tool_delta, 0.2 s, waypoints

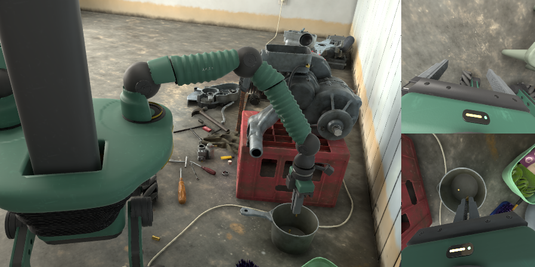R 354 862 928, 3 100 0, 10 0 -100, 7. L -624 776 1242, 0 100 0, 99 0 16, 110. Base. Camera 1036, 2 52 85, 100 -3 0

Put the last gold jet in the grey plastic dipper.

R494503538500500500493 L500500500500500500500 B500500500
